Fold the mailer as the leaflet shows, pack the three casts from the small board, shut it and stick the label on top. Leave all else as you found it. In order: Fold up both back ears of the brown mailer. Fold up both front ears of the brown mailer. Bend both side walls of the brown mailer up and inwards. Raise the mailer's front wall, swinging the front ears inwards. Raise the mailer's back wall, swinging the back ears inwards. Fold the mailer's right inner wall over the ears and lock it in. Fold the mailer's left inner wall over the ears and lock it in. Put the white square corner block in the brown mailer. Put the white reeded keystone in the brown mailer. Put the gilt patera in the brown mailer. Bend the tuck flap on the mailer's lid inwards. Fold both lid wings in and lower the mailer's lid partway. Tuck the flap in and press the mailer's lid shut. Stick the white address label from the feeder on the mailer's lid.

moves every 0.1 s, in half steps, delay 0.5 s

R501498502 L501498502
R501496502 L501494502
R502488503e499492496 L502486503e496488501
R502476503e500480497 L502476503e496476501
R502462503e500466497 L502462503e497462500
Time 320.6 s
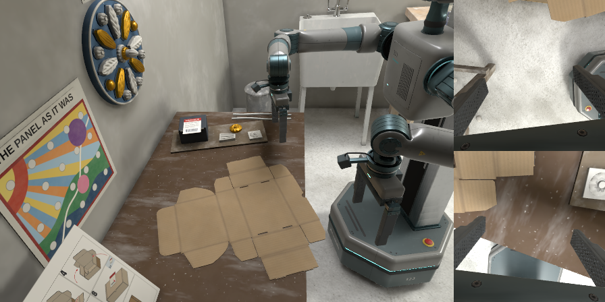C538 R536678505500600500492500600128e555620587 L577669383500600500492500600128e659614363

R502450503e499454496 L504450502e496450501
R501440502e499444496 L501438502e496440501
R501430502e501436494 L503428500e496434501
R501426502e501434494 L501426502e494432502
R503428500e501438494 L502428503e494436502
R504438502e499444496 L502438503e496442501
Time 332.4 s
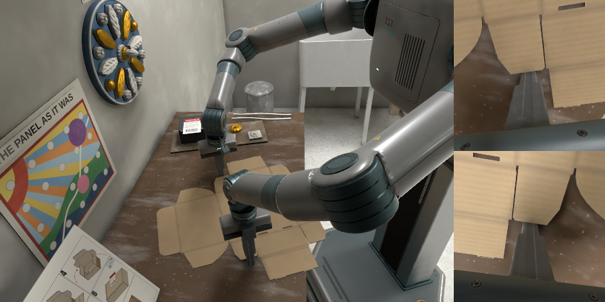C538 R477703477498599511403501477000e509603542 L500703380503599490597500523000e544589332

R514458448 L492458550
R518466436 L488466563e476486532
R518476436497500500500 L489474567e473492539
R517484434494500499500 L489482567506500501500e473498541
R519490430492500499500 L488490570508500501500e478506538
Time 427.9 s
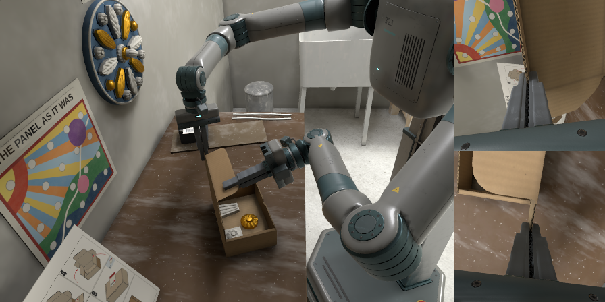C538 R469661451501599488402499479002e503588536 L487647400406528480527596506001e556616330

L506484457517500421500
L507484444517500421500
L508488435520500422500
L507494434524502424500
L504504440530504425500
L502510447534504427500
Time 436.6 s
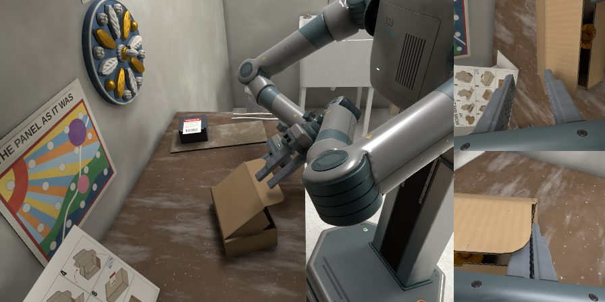C538 R498680445415550482483506598002e517627530 L513652409424563484560577520043e539591342

hold
hold
R501498502500500500516
hold
hold
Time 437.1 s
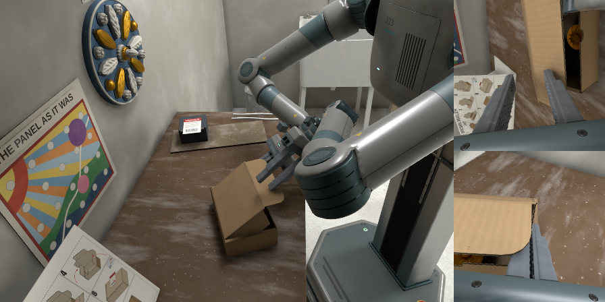C538 R498680445415549482483506598002e517627530 L514657411425564483563577514043e538594345

R502498499
R507496500
R527482507503498500500
R550468521506496501500
R544460555508494501500e502484540
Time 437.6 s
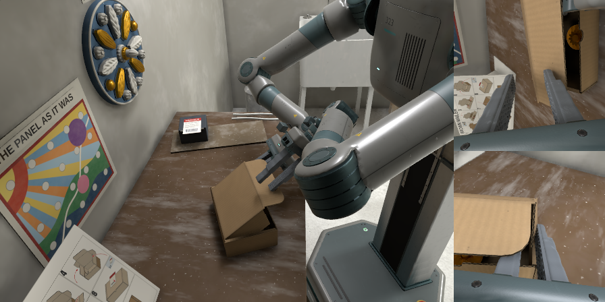C538 R498680445415549482483506598018e517627530 L514657412425564483563577514043e538594345

R519460582506496498500e501460578
R478464572510498480500e497440596
R447468540511498457500e496432587
R426466503515498442500e489436560
R421464483516498432500e484446529
R422464470516498430500e477460495
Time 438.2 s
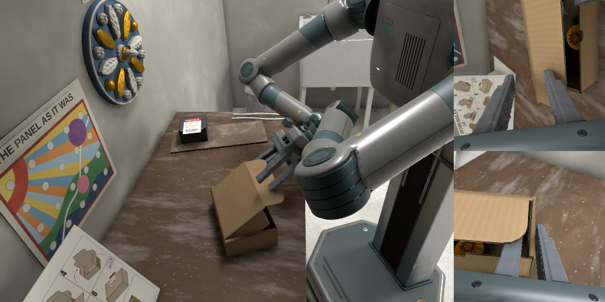C538 R503677448415550482481504598018e518627532 L514657412425564483563577514043e538594345

R425466460517498424500e462456461
R432470443516496422500e448452424
R438480414511496433500e444458390
R450494386507498448500e449474360
R460512361507500461500e460490337
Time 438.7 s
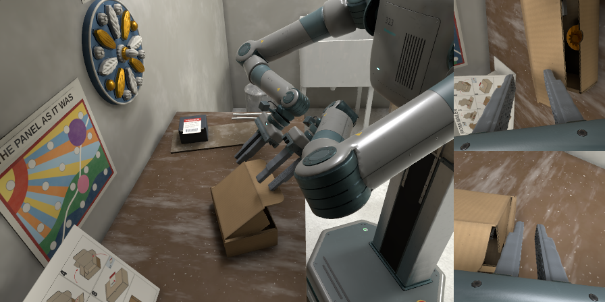C538 R493670456431571486480500598018e516616546 L514657412425564483563577514043e538594345

R468524348507500468500e473498321
R473532342506500471500e484498310
R478538341506500474500e498498305
R481548354504500475500e512498310
R487566374505500479500e529512324
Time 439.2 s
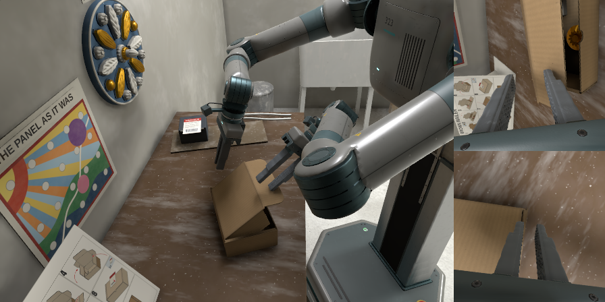C538 R480666446469595494478499598018e508608531 L514657412425564483563577514043e538594345

R494598416e540536371
R507618455501500494500e541554419
R523606488
R531574505 L502500503500500500500
R527538507 L502506503
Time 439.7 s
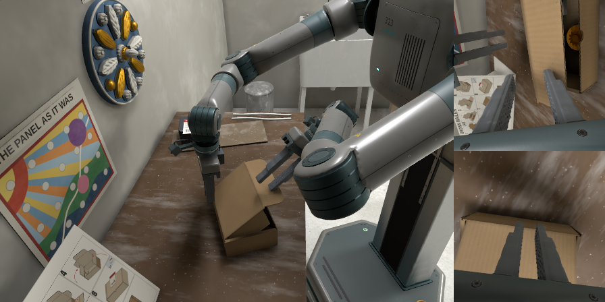C538 R473672413494600499478500598018e505607495 L514657412425564483563577514043e538594345

L502516503
L501528502
R504502502 L498534501
L494538499
L489538498
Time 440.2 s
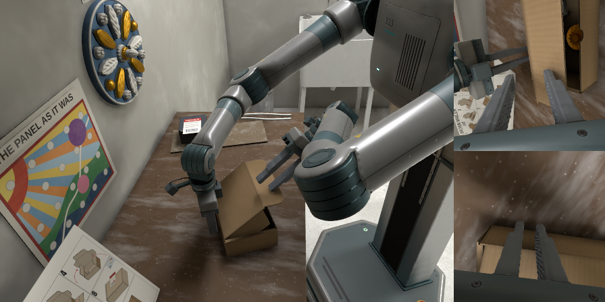C538 R474691402501600500478500598018e511614478 L514657411425564483563577514043e538594345

L480540497e507512493
L477540495e506508491
L477538495e504506492
L478534496
L480530497
